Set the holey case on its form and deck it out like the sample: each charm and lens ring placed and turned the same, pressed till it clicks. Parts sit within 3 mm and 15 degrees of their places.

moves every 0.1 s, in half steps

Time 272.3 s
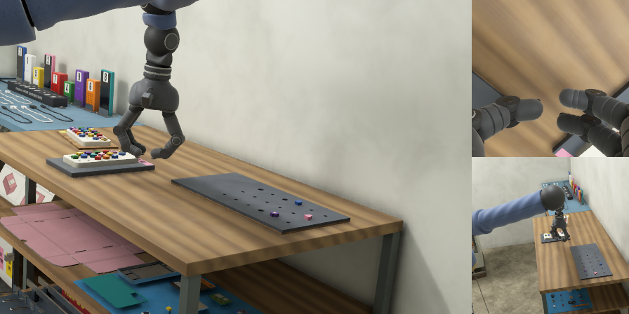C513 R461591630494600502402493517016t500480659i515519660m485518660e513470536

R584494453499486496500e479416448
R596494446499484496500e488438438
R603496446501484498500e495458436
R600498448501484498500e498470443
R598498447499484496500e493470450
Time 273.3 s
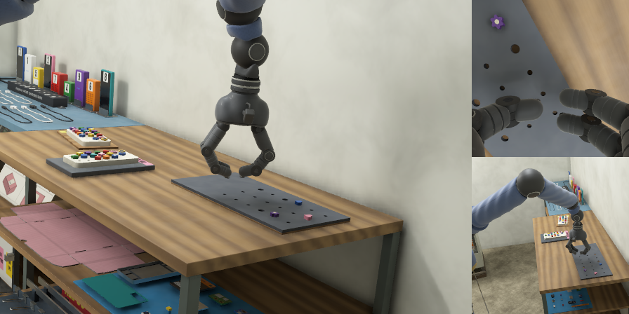C513 R511591603497600501401497488016t500480659i515519660m485519660e506446508

R598496447499484496500
R596498446499486496500
R596500448501486496500
R591510451501488498500
R579522458501490498500
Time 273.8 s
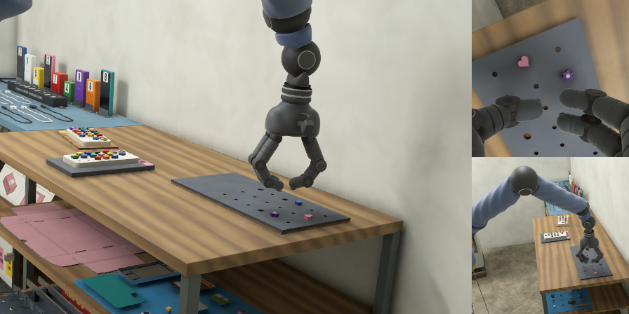C513 R534592591499600501403499476016t500480659i515519660m485519660e504442502

R559532467501492498500
R538538477501494496500
R517534490501496496500
R504526495499498498500
R499516498
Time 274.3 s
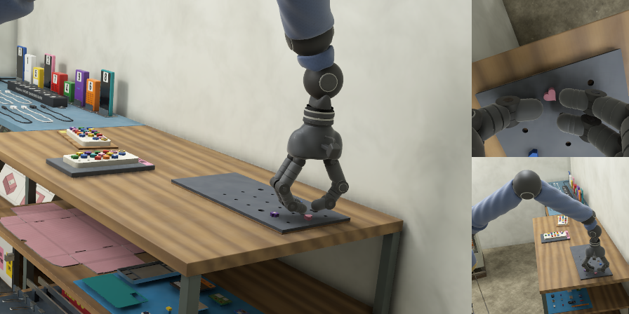C513 R546601585500600501405500470016t500480659i515519660m485519660e507446503

R499510498
R499504498
hold
hold
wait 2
R496498499
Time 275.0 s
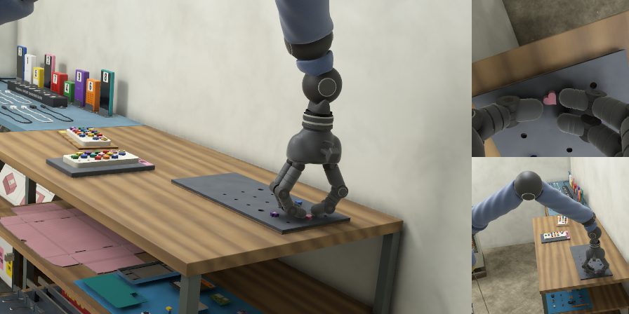C513 R546603585500600500404500470016t500480659i515519660m485519660e507447503

hold
R498496499
R498496499
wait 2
R501496498500510500500
R501496498500520500500
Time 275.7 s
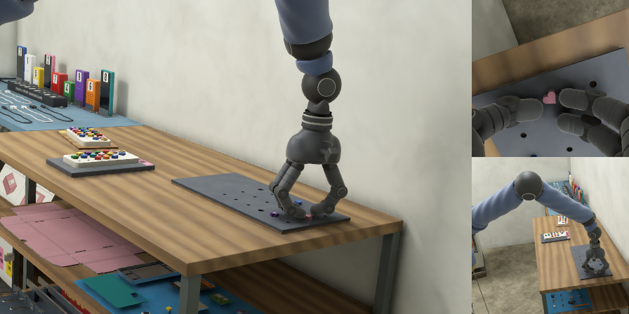C513 R546603585500600500404500473016t500480659i515519660m485519660e508447503

R501496498502518501500
R499496498502510501500
R499496498500504500500
hold
hold
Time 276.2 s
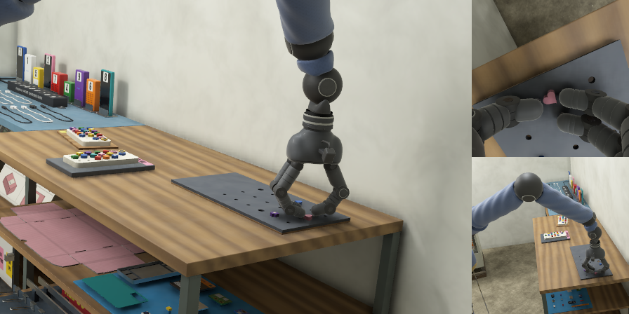C513 R546603585500600501402500482016t500480659i515519660m485519660e508448502

Rt500504500i500494500m500495500
hold
Rt500504500i500494500m500495500
Rt500504500i500494500m500495500
Rt500499500i500499500m500495500
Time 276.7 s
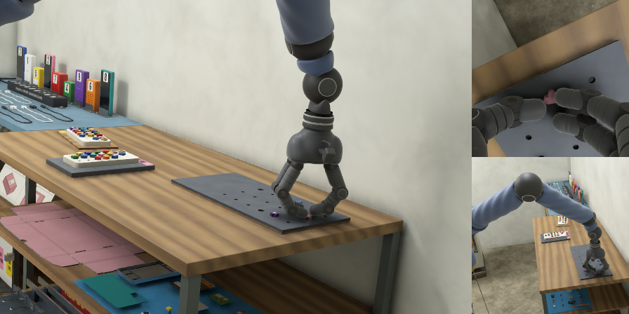C513 R546603585500600501402500482007t500484659i515514661m485513660e508448502

Rt500499499i500499499m500495500
Rt500501498i500497498m500500499
Rt500503498i500497498m500500499
Rt500503499
hold
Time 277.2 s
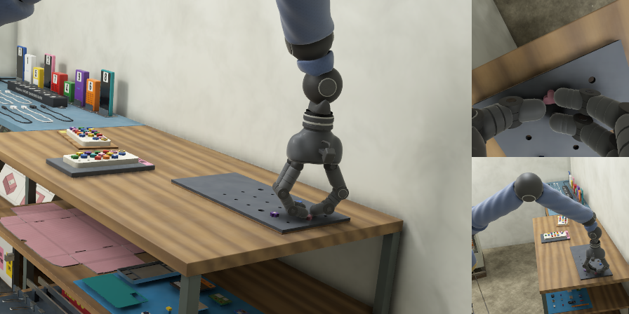C513 R546603585500600501402500482006t500483659i515513661m485510659e508448503

hold
R498478499
R496458499
R482448503500496500500
R465450513500492500500
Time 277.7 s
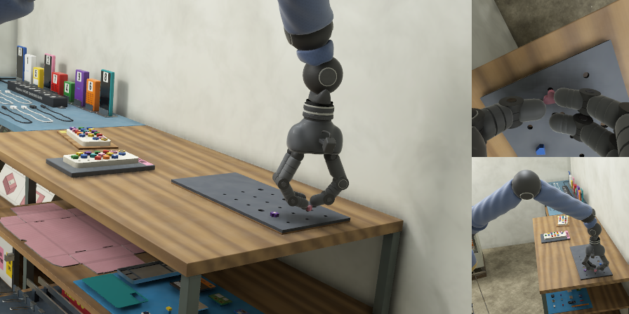C513 R545598585500600501402500481005t500484659i515513661m485510659e506445501

R441460525500486500500
R421472538500484500500
R404484545500480500500
R399492548500478500500
R395496547500476500500
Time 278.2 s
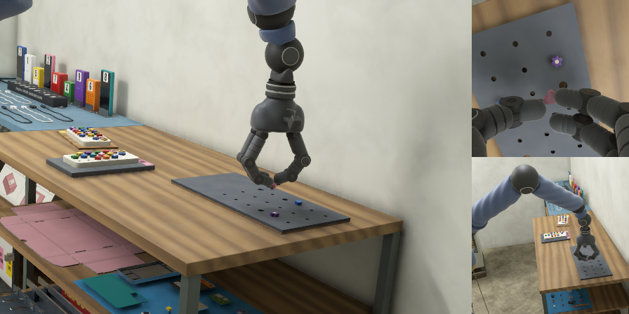C513 R527591595500600501405501468005t500484659i515513661m485510659e504441505

R395496549500476500500
R393496548499474502500e503510549
R397498548501474502500e502514551
R395498547501474502500
R395498549500472500500
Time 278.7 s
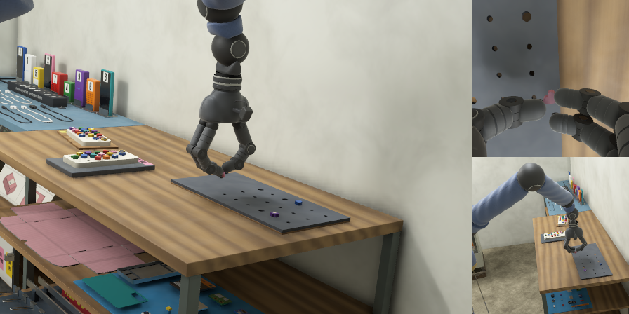C513 R498591609500600500416500445005t500484659i515513661m485510659e503442517

R394496551500472500500
R392498550501472502500
R395496547501474502500e491514568
R395496547502472501500
R395496549500472500500
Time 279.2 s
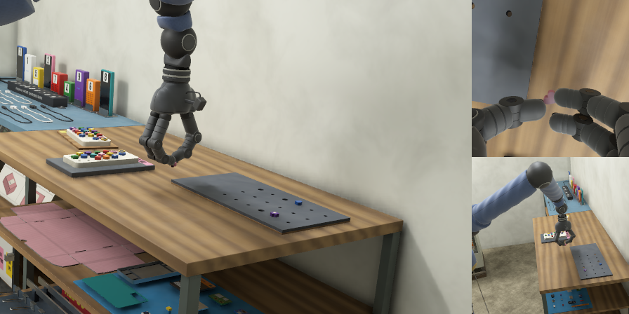C513 R471591623501600500433501426005t500484659i515513661m485510659e501445535

R395496549499474502500
R395496549501476502500
R395496549502476501500e454490582
R395496547502476501500e442484585
R395496547501476502500e439486582
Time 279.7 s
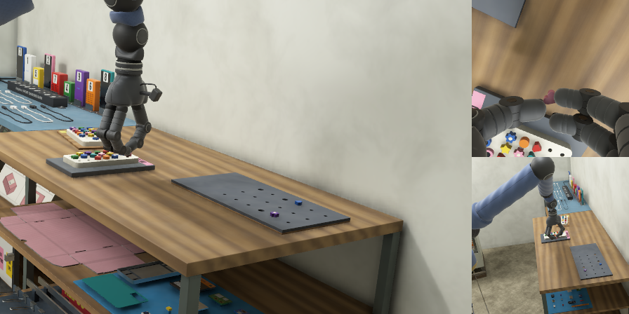C513 R444591637501600500452501413005t500484659i515513661m485510659e488442558

R404500545501480502500
R414504540501482502500
R433510531501486502500
R450514521502490501500
R471516513
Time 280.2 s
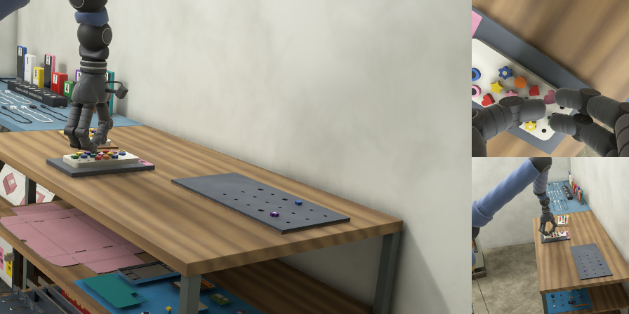C513 R424594647501600500465500406005t500484659i515513661m485510659e474439576

R486516504501498502500
R498512499
R501506498
hold
hold
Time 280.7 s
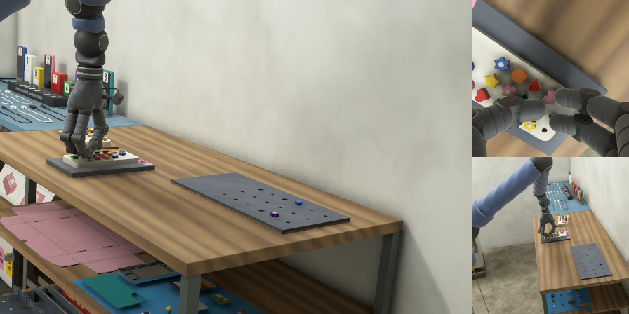C513 R422597648500600500466500406005t500484659i515513661m485510659e474441578

R498498499
hold
hold
hold
R498498499
R498500499
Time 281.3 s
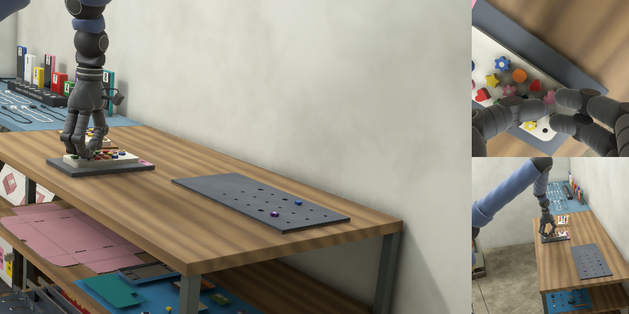C513 R422598648500600501466500406005t500484659i515513661m485510659e474441578

R499502498
R499502498
hold
hold
hold
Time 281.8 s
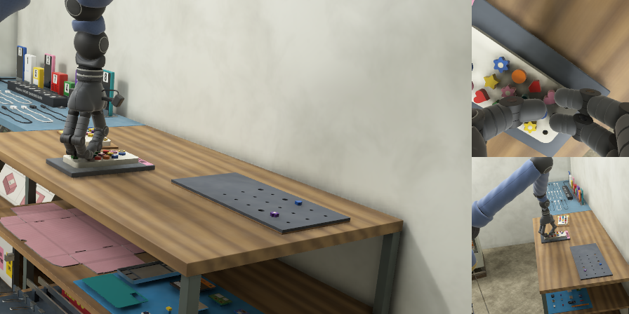C513 R422598648500600501466500406005t500484659i515513661m485510659e474442579

hold
R499498498
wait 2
Rt500501500i500498499
Rt500500501i500499500
Rt500498500i500502500m500502500
Rt500497500i500503500m500503500
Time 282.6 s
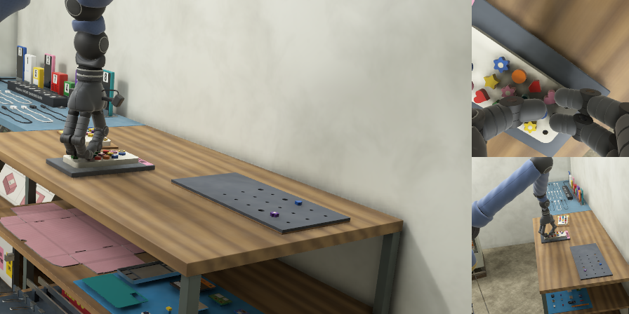C513 R422598648500600501466500406006t500484659i515514661m485510659e474442579

Rt500495500i500505500m500505500
R499498498t500495500i500505500
Rt500495500i500503500m500503500
hold
Rt500497501
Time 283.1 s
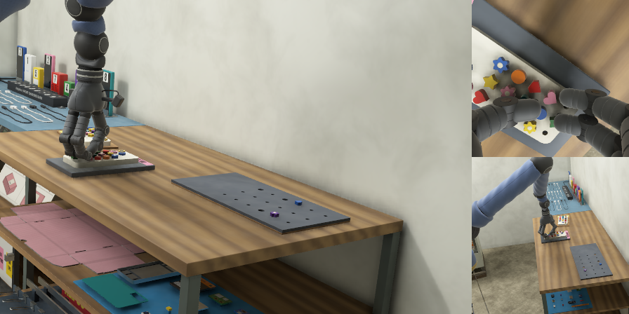C513 R422599648500600501466500406017t500477658i515519661m485515659e474442579

hold
R497494497
R497486497t500499501
R498484491498500499500t500501501m500502500
R500488479493500502500t500503500i500500499m500503500
R499494473491500504500
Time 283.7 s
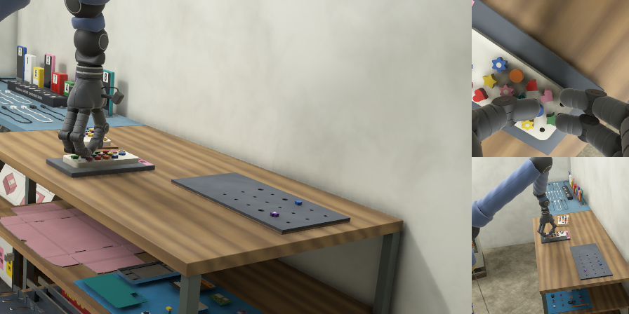C513 R422597647499600499466498406018t500478659i515519661m485517660e474441578

R501498473491500504500t500502499
R501502482491500502500
R499510489
R497514497t500501500
R499518498
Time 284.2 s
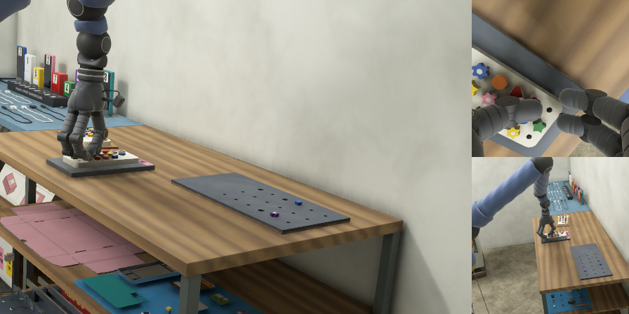C513 R422598643497600493466493406016t500480657i515519660m485518660e475442578

R499522496
R499524496t500498504
R498524493
R498522493t500496507
Rt500495508
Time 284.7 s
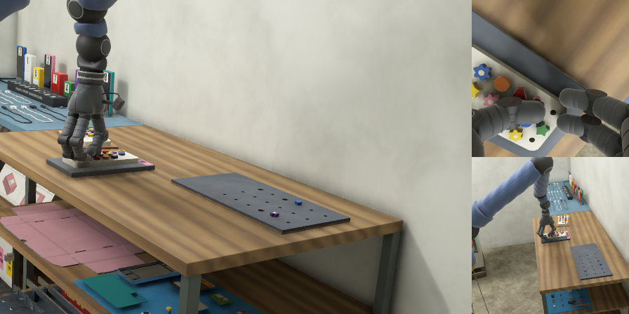C513 R422600644498600495466494406012t500484653i515519660m485518660e475443579

Rt500494509
Rt500493510
R496516491t500492511
R496508491t500491512
R499496489t500490512
R503478490498502501500t500489511
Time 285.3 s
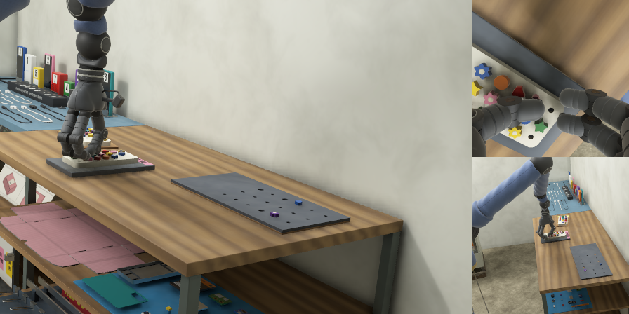C513 R422598643497600494466494406014t500482659i515519660m485518660e475442578

R520468489498506499500
R546464486498510499500t500493504
R569468478500514500500t500503496
R591476472500518500500t500506493
R602486469500522500500t500506494
